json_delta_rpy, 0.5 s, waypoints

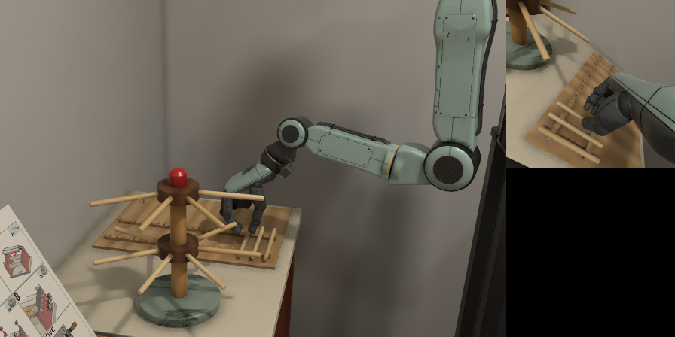R 468 -59 59, -7 1 -100, 100 1 -7, 15, tips 20 39 149, 30 73 150, 8 73 150, -13 49 79. Camera 246 1213 712, 15 -92 -36, -98 -17 3

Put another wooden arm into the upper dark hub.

{"arm": {"position": {"x": -0.1, "y": -0.2, "z": -31.1}, "rotation": {"roll": -0.6, "pitch": 0.3, "yaw": -0.3}, "thumb": {"thumb_x": 0.1, "thumb_y": 0.6, "thumb_z": -0.6}, "index": {"index_x": 0.0, "index_y": -0.1, "index_z": 0.4}, "middle": {"middle_x": 0.0, "middle_y": 0.0, "middle_z": 0.4}, "ring": {"ring_x": 0.0, "ring_y": 0.0, "ring_z": 0.1}}}
